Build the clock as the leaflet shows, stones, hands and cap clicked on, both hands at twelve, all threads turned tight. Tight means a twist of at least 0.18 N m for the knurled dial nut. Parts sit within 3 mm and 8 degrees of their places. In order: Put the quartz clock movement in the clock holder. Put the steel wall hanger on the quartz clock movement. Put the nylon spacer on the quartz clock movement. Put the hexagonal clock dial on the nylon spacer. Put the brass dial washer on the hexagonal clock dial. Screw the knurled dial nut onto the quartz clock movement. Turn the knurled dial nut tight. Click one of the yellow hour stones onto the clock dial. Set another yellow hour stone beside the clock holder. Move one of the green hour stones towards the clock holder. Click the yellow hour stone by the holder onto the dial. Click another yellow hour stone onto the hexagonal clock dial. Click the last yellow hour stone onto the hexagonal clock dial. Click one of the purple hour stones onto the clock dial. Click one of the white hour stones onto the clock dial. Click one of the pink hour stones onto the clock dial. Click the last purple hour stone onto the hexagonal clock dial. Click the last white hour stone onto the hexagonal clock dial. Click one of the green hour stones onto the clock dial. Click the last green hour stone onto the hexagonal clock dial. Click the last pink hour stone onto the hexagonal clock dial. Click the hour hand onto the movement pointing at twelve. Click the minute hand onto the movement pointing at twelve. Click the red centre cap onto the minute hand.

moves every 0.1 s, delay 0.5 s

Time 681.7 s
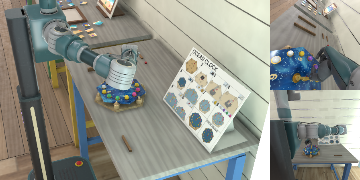C533 R487744658499600500495500600020t517522607i517571607m507543572r491540563l478539556e488678555

R520506555e513506553
R520505555l500500501e509508554
R520506555e505509553
R520506554e502507556
R520506553500501499500e498507555
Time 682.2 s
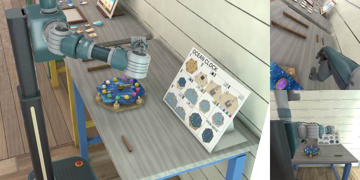C533 R497747686499600500495500600020t517522607i517571607m506544574r491540566l479539559e500682582

R517506545
R512506534
R507505518
hold
R500500500
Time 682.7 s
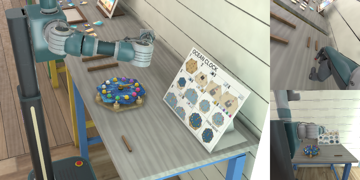C533 R507749713499600499495501600020t517522607i517571607m506544574r491540566l479539560e502685610

hold
hold
hold
hold
R500508499t500505500i500495501
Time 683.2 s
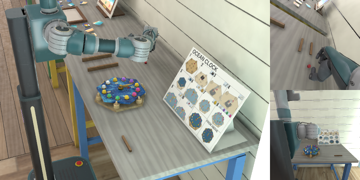C533 R511751723500600500496500600020t517522607i517571607m506544574r491540566l479539560e500687619

R500516499
R500523498i501495500
R500522499t500502500i501494500
R499518499i501494500
R498512501t500502500i500495500
R498506501t500503500i500494500
R499503500t500504500i500494500
